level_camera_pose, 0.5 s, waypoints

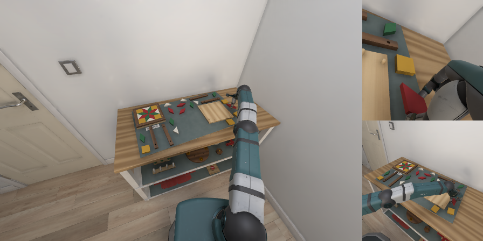R 422 621 800, -4 100 2, 38 0 92, 18, tips 15 23 124, 15 69 125, 6 43 69. Base. Camera 680, 0 71 71, 100 0 0
R606655450496600502538500592018t500500500i500500500m500500500 B500500500

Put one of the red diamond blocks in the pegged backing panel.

R588651440488599506542500591003t500503499i500495499
